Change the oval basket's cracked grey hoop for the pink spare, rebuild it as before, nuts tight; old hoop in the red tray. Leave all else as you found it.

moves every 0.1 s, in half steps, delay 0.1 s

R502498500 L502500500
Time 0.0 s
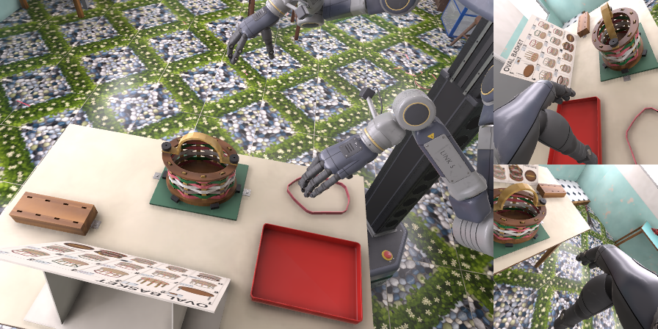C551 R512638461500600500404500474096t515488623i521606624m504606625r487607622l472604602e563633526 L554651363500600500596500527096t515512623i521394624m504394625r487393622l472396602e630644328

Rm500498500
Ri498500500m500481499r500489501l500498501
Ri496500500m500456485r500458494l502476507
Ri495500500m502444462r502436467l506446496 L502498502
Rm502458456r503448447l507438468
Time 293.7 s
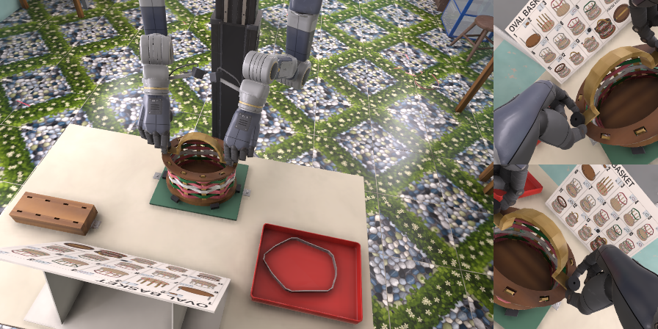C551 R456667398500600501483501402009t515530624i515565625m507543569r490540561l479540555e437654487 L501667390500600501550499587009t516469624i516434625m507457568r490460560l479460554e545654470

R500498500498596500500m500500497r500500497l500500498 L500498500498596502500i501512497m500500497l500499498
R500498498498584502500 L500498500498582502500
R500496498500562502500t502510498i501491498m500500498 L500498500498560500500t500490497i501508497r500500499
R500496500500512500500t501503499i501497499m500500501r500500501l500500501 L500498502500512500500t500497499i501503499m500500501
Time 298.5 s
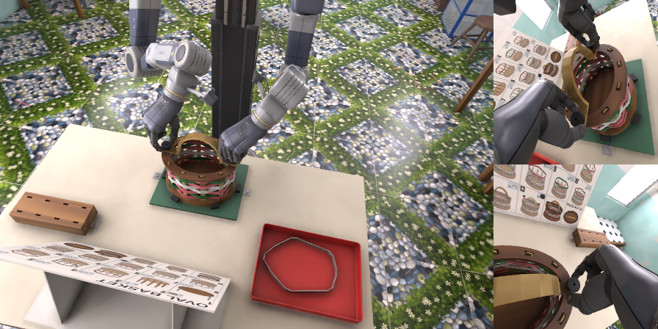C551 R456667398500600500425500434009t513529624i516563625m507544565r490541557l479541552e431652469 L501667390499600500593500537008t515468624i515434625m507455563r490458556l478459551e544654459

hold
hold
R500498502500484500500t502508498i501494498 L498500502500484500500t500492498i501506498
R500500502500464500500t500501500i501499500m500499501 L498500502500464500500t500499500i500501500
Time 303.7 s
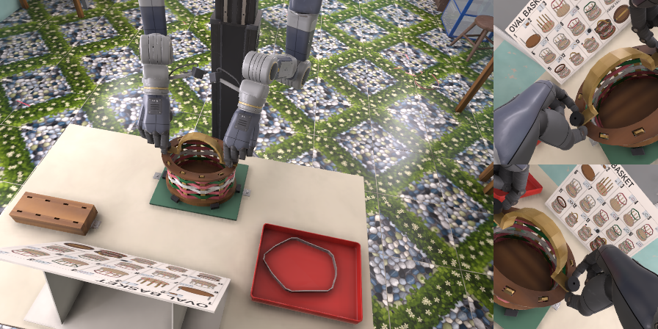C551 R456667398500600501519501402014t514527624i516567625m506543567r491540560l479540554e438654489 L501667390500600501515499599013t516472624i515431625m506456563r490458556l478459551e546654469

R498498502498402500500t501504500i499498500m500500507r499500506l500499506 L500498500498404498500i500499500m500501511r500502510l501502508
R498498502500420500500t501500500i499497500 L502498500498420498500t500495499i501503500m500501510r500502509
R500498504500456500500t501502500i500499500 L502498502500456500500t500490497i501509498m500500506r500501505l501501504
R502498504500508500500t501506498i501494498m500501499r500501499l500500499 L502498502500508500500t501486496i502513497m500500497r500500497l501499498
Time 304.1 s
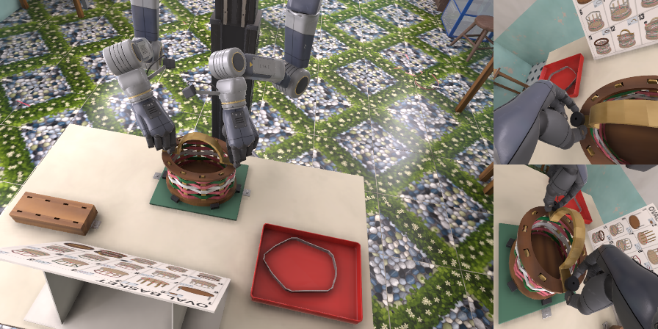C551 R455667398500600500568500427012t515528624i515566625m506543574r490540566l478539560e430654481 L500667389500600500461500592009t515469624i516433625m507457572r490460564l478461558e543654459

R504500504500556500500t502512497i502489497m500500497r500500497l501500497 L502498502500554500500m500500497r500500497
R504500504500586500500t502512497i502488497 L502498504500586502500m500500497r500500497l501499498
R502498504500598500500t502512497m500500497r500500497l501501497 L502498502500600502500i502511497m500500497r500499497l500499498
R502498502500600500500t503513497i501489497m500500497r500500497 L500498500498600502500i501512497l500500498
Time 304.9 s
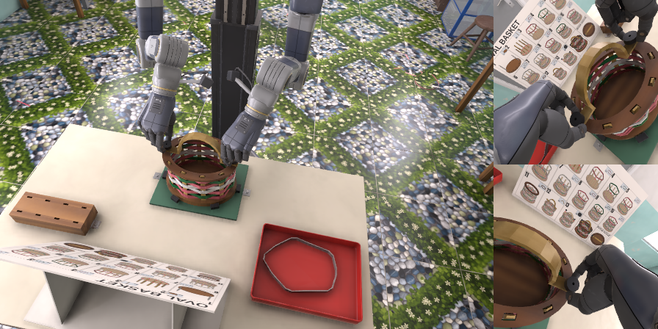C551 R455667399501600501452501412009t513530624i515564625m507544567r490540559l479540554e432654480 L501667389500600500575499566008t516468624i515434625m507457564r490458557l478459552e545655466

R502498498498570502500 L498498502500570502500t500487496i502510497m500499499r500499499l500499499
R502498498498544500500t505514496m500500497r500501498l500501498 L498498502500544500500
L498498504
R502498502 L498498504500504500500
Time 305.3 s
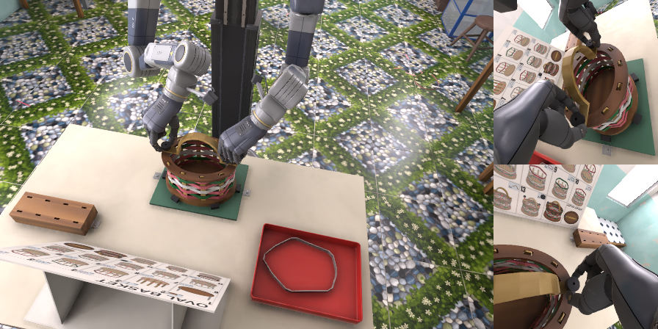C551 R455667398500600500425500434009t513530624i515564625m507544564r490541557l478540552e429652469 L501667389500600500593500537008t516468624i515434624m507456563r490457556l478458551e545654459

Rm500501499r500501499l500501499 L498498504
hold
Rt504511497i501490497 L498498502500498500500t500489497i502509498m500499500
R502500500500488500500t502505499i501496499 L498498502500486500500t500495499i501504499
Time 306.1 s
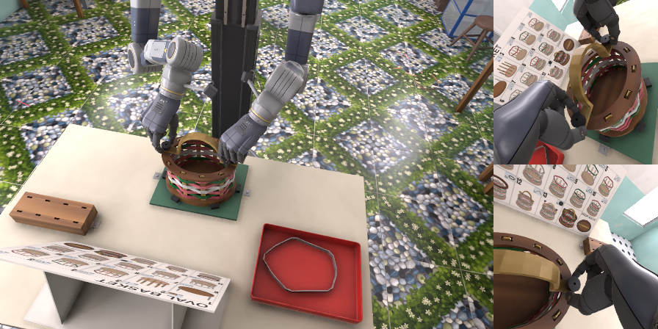C551 R456667398501600501456501410012t513528624i515567625m507544564r490541557l478541552e432654481 L501667389500600501572500569013t515472624i515433625m507456563r490457556l478458551e545655467

R498498502498404500500t500498500 L498498504500402498500i500501500
R498498500498404500500t500501500i500498500 L500498502500400498500t501497500i500504500
R500498498498400500500t500501500i500498500 L500500500500398500500t500501500i500503500m500500504r500501502l501502502
R500498500498398500500t502504500i500496500m500500511r500499509l501498508 L500500500500400500500t500501500i500498500m499500511r500503510l501503509
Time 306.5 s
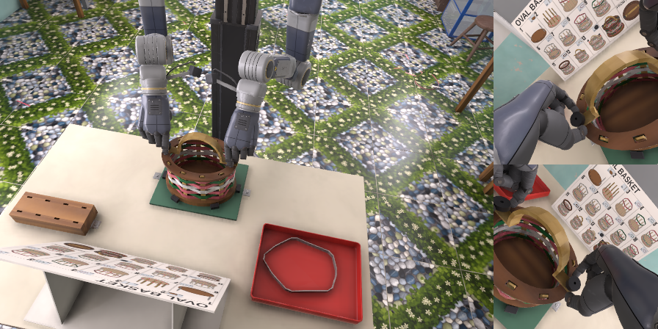C551 R456667398500600501518501402014t513527624i515568625m507544564r490541557l478541552e438654489 L501667390500600501516499599011t515471624i515433625m507456563r490457556l478458551e546654470

R500498502498408500500t502502500m500500510e442494456 L500498500500410500500t500495499i501503500r500502509l501503507
R500498502498432500500t502507499i501493499m500500507r500500505l501499505 L500498502498432500500t501489497i502509498m500500503r500500503l500500503
R498500504500486500500t501512497i502489497m500501498r500501498l501501498 L500498504498486500500t501486496i502513497m500500497r500500497l501500497
R502500506502540500500t500513497i502487496m500500497r500500497 L502498502500540500500i501511497m500500497r500500497l501499497
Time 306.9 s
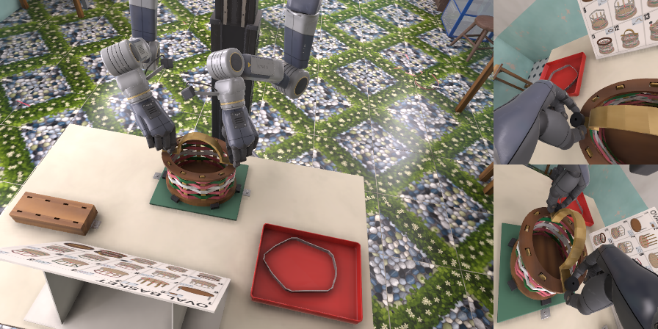C551 R455667398500600500566500425010t516530624i515565625m507543572r490540564l479539558e429654482 L500667389500600500463500593009t514469624i516434625m506456571r490459563l479460557e543654460

R504500506502578500500t500513497i502485496m500500497r500500497 L504498502502578500500t502490497i501510497m500500497r500500497l501499498
R504500504500596500500t502513497i502486496m500500497r500500497l500500498 L502498504500598500500t501494499i500505499m500500497r500500497l500499498
R502500502500600502500m500500497l500500498 L500498502498600502500t500495499l500500498
R502500502500598502500t505514496m500500497r500500497l500500498 L500498500498596502500t500493498i501507498m500500497r500499497l500500498
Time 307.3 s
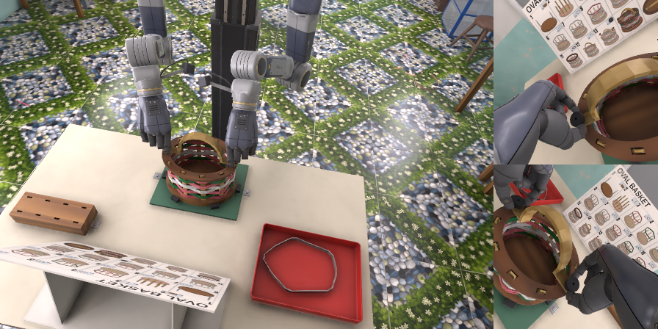C551 R455667398500600501507501400009t513530624i516564625m507544568r490540560l479540555e438654489 L501667390500600501528499596009t516469624i515433625m506456567r490460559l479460554e546654470

R502500502500596500500m500500497r500501497l500501498 L500500500500594500500t500491498i501509498m500500497l500499498
R502500500500594500500 L500500500500594500500t500489497i501510497
R502500498498586502500m500500497r499501498l500501498 L500498502498586502500t500488497i501510498m500499498r500499499
R502498498498574502500 L498498502498574502500t501486496i502511497l500499499
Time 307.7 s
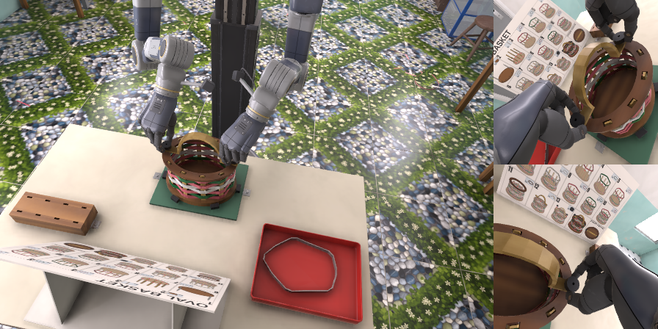C551 R455667399501600501449501414009t513530624i516564625m507544565r491541558l479541553e432654481 L501667389500600501577499563009t515469624i515435625m506456564r490459557l478459552e545654466

Rt503507498i501494498m500500499r500500499e484488446 Lt500493498i501505499
R502498500500488500500t501500500i500499500m500500502r501500501l500500501 L498498502500486500500t499500500i501500500m500501501r500501500l500501500
R500500502500444500500t501498500i500501500m500500502 L498500504502444500500t500501500i500498500l500501501
R502502504500420500500t500498500i500502500r500500501 L498500504500420500500t500502500i500497500
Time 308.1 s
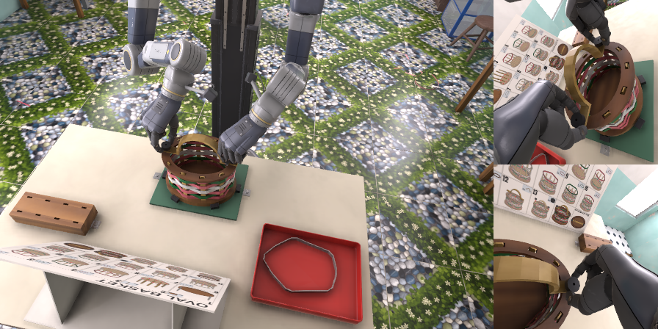C551 R455667398500600500439500421011t513528624i516565625m507544565r491541557l478541552e428652472 L501667389500600500584500554011t515471624i516435625m506456564r490459557l478459552e544654462

R502500504500410500500t500497500i500503500 L500500504500410500500i499497500
R500498502498408500500 L500498502500406500500i499499500
R498498500498406500500t500499500i500499500 L500498500500406500500t500499500i500503500
R498498500498400502500t500501500 L500500500500402498500i500504500
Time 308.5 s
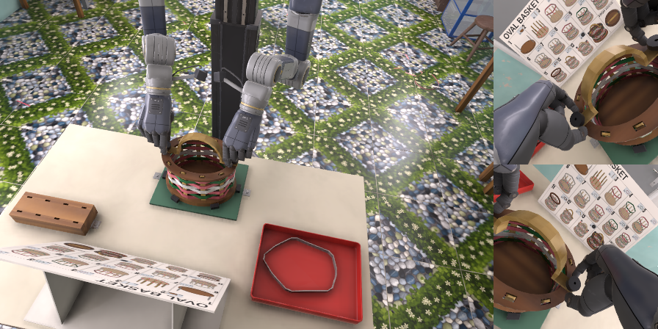C551 R456667399501600501501501400016t513526624i516568625m507544565r490541558l478541553e437654489 L501667390500600501533499594013t515472624i515432625m506457564r490459557l478459552e546654470

R500498500498398502500t502503500i499497500m499500509r500499508l501498507 L500500500500398498500t499497500i500502500m500500510r500501509l501502507
R500500502498410500500i500497500 L500498500498410500500t500497499
R498498502500432498500t502507499i500493498m500500505r499500505l500499504e440492458 L500498502498432500500t500492498i501506498m500499506r500500505l501501504
R502498504500482500500t501501500i500498499m500501502r499500502l500500502 L502498504500482500500t502487497i502512497m500499498r500499498l500499498
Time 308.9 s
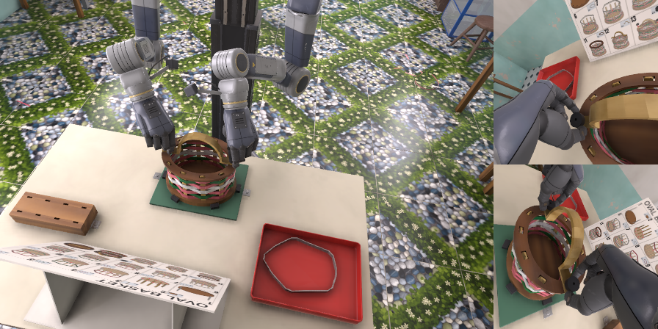C551 R455667398500600500568500427011t515528624i515565625m506543573r490540565l479539559e428653481 L500667389500600500461500592010t515470624i515433625m506457573r491460565l479461558e542654459

R502500504500534500500t500506499i501493498m500500499r500500499l500500499 L502498502500534500500t502488497i502513497m500500497r500500497l501500497
R504498506500574500500t501510497i502488497m500500497r500500497l501500498 L504498504500574500500t502490497i501511497m500500497r500500497l501499498
R504498504500596500500t502513496i502486496 L504498504500596500500m500500497r499500497l501499498
R504498502500600500500m500500497r500500497l501501497 L502498502500600502500t499489497i501512497m500500497l500500498
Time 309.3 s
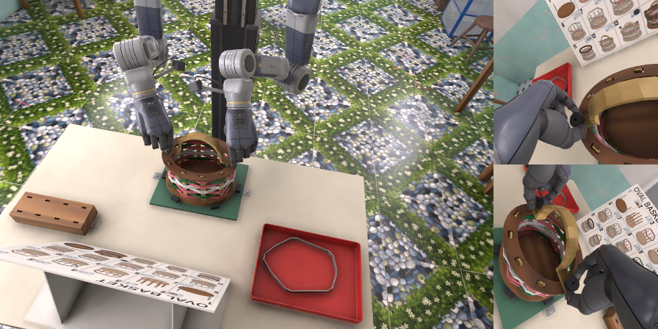C551 R455667398500600500528500404009t514529624i516564625m506543571r490540563l479539557e437654488 L501667390500600501506499600008t517469624i515434625m506456569r490460561l479460555e546654468

R502498502500596500500m500500497r500500497 L500498500498596502500i502512497m500500497r500500497l500500498
R500500502500594500500m500500497l500500498 L500498500498594502500t498488497i502513497m500500497r500499497l500500498
R500500500500594502500t504513497m500500497r500500497l500500498 L500498500498594502500t499487496m500500497l500499498
R500498498500590502500 L500498500498590500500
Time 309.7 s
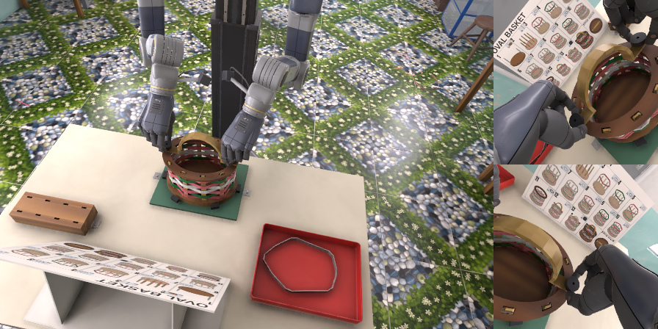C551 R456667399501600501460501408009t513529624i515563625m507544567r490540560l479539555e432654482 L501667390500600501570500572008t516469624i515436625m507456565r490459558l479460552e545654468

R500498498498578502500i502488497m500500497r500501497l500501498 L500498498500576500500t500486496m500499498r500499499l500499499
R500496500498548500500t502509498i501493498m500500499r500500499l500500499e482486434 L500498500500546502500t500491498i501507498m500499499
R502496500500498500500t501502500i500499500m500500501r500500501l500500501 L500498504500496502500t497498500i500502500m500500501r500500501l500501500
R500500502502452500500t501499500i500501500 L498500506500454500500t496501500i500499500r500501501l500501501
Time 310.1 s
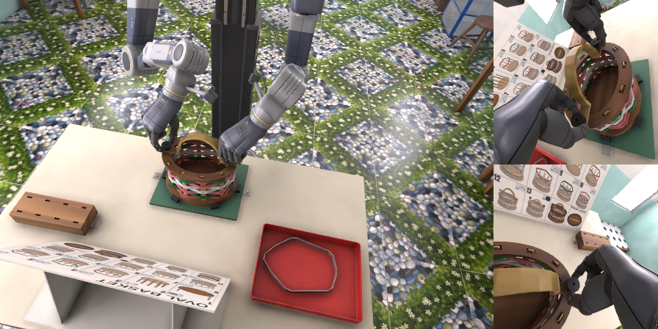C551 R455667398500600500430500428010t512529624i516563625m507544565r490540558l478540553e428652470 L501667389499600500590501544009t520470624i515435625m507456563r490458557l478459552e544654461

R500500504502424500500t501498500i500502500 L498500504500426498500t497502500i500498500
R502500504500412500500t500498500i500502500 L500500500500412498500t499503499i500497499
R502498500498406500500t500498500 L500500500500406500500
R502498500498406500500t500501500i500497499 L502498500500406500500t500501500i500501500
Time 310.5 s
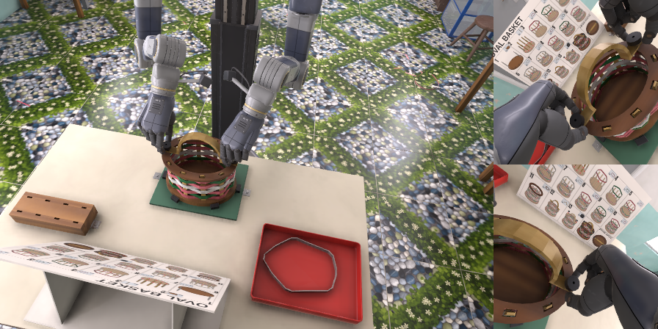C551 R456667398500600501489501401014t513526624i515567625m507544567r490540560l478540554e436654488 L500667389500600501544499590014t516473624i515433625m507456565r490459558l478460553e545655470

R500500500498402500500 L502498500500402500500m500501505r500500502l500500502
R498500500498396500500t502501500i500499500m500500507r500500506l501499505 L500500500500398500500t499500501i500499501m500500510r500501506l501501507
R498498502498406500500t502501500 L498500502500406500500t499499500i500501500m500500508r500500508
R500498504498426500500t502507499i501494499m500500504r500500504l500500503 L500498502498426500500t500493499i501507499m500499503r500500504l501501503e482494438
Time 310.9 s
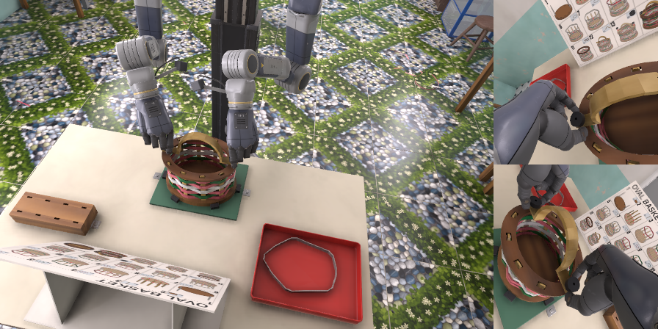C551 R455667398500600500551500414013t514527624i515566625m507543570r490540563l479539557e434654486 L501667389499600501482499598014t515473625i515432626m507457572r490460562l478461557e545655465

R502498504500472500500t502512497i502488497m500500498r500501498l500501498 L502496502498472500500t501488497i502512497m500500497r500499499l500499498
R502498504500524500500t501513496i502487496r500500497 L504498502500524500500t501486496i502515496r500500497l501500497
R504498504500568500500i502487496m500500497r500500497 L502498504502566500500t501487496m500500497r500500497
R504498504500594500500t501512497m500500497r500500497l501501498 L504498504500592500500t501487496m500500497r500500497l501499498
